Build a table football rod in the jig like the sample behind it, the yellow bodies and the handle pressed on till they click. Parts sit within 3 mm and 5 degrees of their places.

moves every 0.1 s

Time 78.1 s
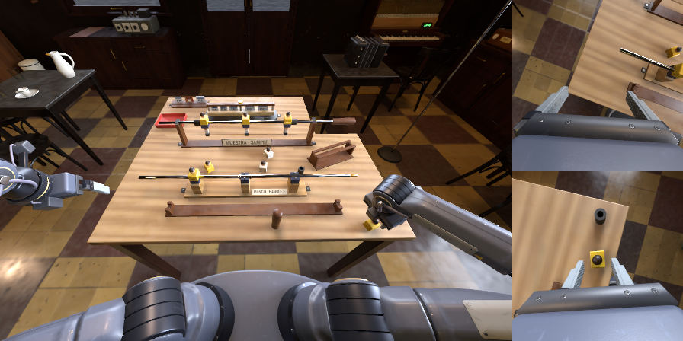C550 R607651322535593512534500406051e628578251 L378609321488591540596500529110e375585225 E500550

R506530502
R504525502e507518506
R502515500
hold
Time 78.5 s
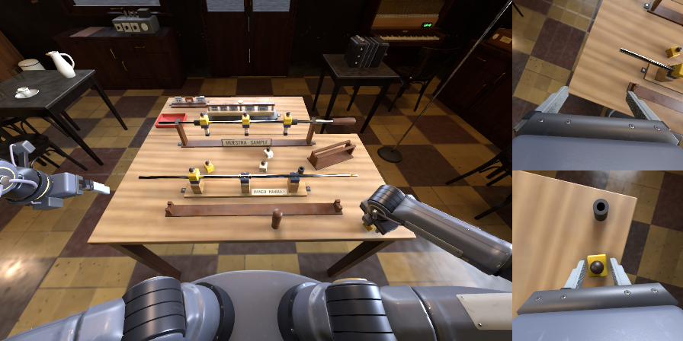C550 R609662322535593513534500406046e630585253 L378609321488591540596500529110e375585225 E500550

hold
R500499500500500500477
hold
hold
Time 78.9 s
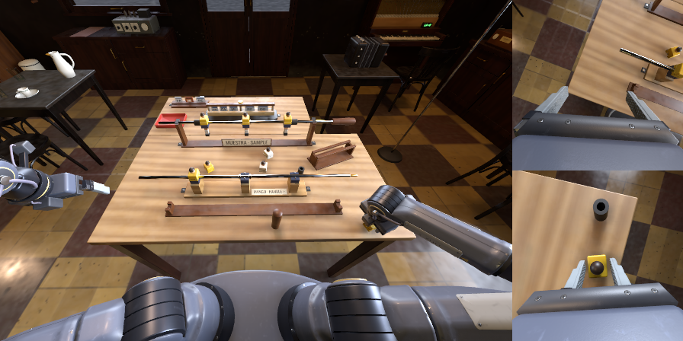C550 R609662323535593513534500406038e630585253 L378610321488591540596500529110e375585225 E500550

hold
hold
hold
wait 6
R499487501
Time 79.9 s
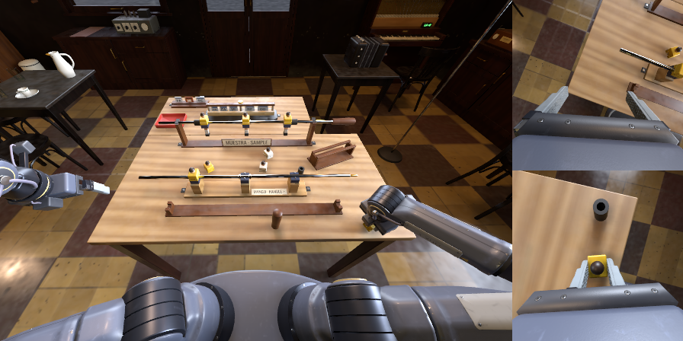C550 R609661322535593513534500406033e630585253 L378609321488591540596500529110e375585225 E500550

R497472502500499500500
R492458504500496500500e490477496
R485451508500492500500e489477499
R476453515500487500500e490480508
